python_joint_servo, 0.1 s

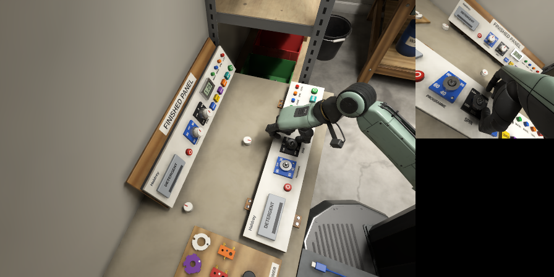R joints 52 -10 115 19 -73 -32, 388 -270 892, 0 -1 -100, 93 -36 0, 25, tips 13 25 128, 22 87 130, 8 53 90, -13 48 80. Torso joints 763. Camera 562 161 1646, 10 -51 -85, -99 -2 -10
arm.servo_j([0.909, -0.176, 2.007, 0.326, -1.270, -0.554])
arm.gripper.move(0.025)
arm.move_thumb(0.013, 0.025, 0.128)
arm.move_index(0.022, 0.087, 0.130)
arm.move_middle(0.008, 0.053, 0.090)
arm.move_ring(-0.013, 0.048, 0.080)
torso.move(0.763)

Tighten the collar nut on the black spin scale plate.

arm.servo_j([0.814, -0.202, 2.025, 0.275, -1.237, -0.459])
arm.gripper.move(0.026)
arm.move_thumb(0.023, 0.025, 0.128)
arm.move_middle(0.008, 0.052, 0.089)
arm.move_ring(-0.013, 0.048, 0.079)
